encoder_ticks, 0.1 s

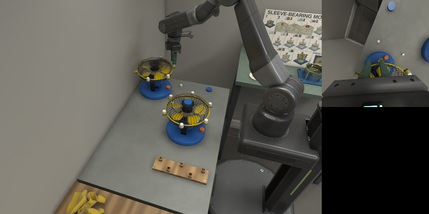R joints 21 47 71 0 62 -52, 572 -269 174, 1 0 -100, -50 87 0, 24. Torso joints 482. Base. Camera 287 779 862, 24 -68 -69, -95 -31 -2
2291,2586,2856,2051,2748,1462,24,482,0,0,2048

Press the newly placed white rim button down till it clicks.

2289,2596,2865,2047,2731,1466,25,481,0,0,2048
